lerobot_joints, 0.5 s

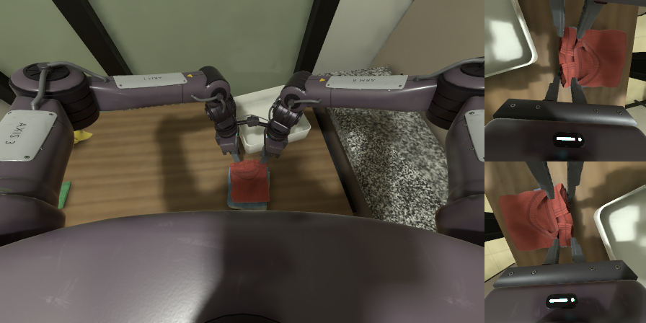R joints 84 30 -112 91 -58 10 65, 436 -76 98, -18 23 -96, 98 -5 -19, 22. L joints 79 20 -104 82 -65 8 61, 442 19 101, -20 -21 -96, -98 5 19, 22. Torso joints 813. Base. Head 0 64. Camera 119 0 722, 43 0 -90, 0 -100 0
{"right_j1.pos": 83.5, "right_j2.pos": 29.6, "right_j3.pos": -111.8, "right_j4.pos": 90.5, "right_j5.pos": -58.1, "right_j6.pos": 9.6, "right_j7.pos": 65.0, "right_grip.pos": 20, "left_j1.pos": 79.0, "left_j2.pos": 19.8, "left_j3.pos": -104.4, "left_j4.pos": 82.0, "left_j5.pos": -65.1, "left_j6.pos": 7.9, "left_j7.pos": 60.7, "left_grip.pos": 20, "t1.pos": 813.1, "forward.pos": 0.0, "left.pos": 0.0, "turn_left.pos": 0.0, "pan.pos": 0.1, "tilt.pos": 64.0}

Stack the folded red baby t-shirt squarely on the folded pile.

{"right_j1.pos": 84.1, "right_j2.pos": 30.6, "right_j3.pos": -111.5, "right_j4.pos": 92.4, "right_j5.pos": -58.1, "right_j6.pos": 8.2, "right_j7.pos": 65.5, "right_grip.pos": 20, "left_j1.pos": 79.3, "left_j2.pos": 21.2, "left_j3.pos": -103.9, "left_j4.pos": 84.4, "left_j5.pos": -64.6, "left_j6.pos": 6.5, "left_j7.pos": 61.3, "left_grip.pos": 20, "t1.pos": 813.1, "forward.pos": 0.0, "left.pos": 0.1, "turn_left.pos": 0.0, "pan.pos": 0.1, "tilt.pos": 64.0}
